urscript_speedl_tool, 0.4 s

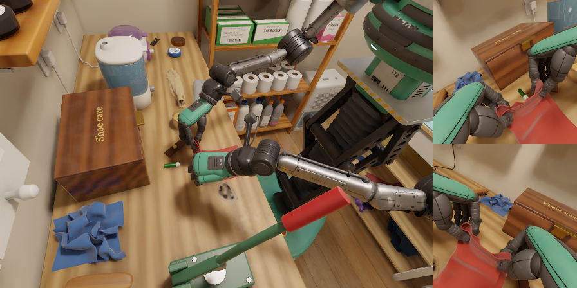R -18 527 419, 7 94 -33, -88 -10 -47, 0, tips 16 42 125, 23 52 126, 4 48 124, -13 47 122, -27 49 110. L 11 526 332, -12 94 32, 99 10 6, 0, tips 19 -46 122, 23 -58 126, 4 -51 123, -13 -49 121, -28 -52 109. Base. Camera 614, 7 78 63, 100 -10 0

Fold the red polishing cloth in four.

speedl(in_tool([0.034, -0.115, -0.017, 0.08, 0.03, 0.04]), a=5) # right
rq_move(255) # right
set_thumb([0.000, 0.000, 0.000]) # right
set_index([0.000, 0.000, 0.000]) # right
set_middle([0.000, 0.000, 0.000]) # right
set_ring([0.000, 0.000, 0.000]) # right
set_little([0.000, 0.000, 0.000]) # right
speedl(in_tool([0.032, 0.118, -0.018, -0.09, 0.02, -0.04]), a=5) # left
rq_move(255) # left
set_thumb([0.000, 0.000, 0.000]) # left
set_index([0.000, 0.000, 0.000]) # left
set_middle([0.000, 0.000, 0.000]) # left
set_ring([0.000, 0.000, 0.000]) # left
set_little([0.000, 0.000, 0.000]) # left
set_base([0.000, 0.000, 0.000])
